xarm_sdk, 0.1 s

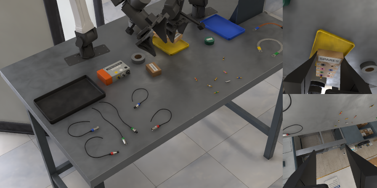R 407 -137 181, 61 42 -67, -44 89 16, 75. L 235 57 57, -24 -7 -97, 33 -94 -1, 60. Camera 1424 -741 1012, -66 34 -67, 49 87 -5
right.set_servo_cartesian([407.3, -136.7, 181.1, 166.4, 46.7, -163.8])
right.set_gripper_position(849)
left.set_servo_cartesian([235.2, 57.4, 57.4, -179.3, 14.5, 19.3])
left.set_gripper_position(676)

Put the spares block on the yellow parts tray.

left.set_servo_cartesian([235.2, 56.9, 56.0, -179.3, 14.5, 19.3])
left.set_gripper_position(624)
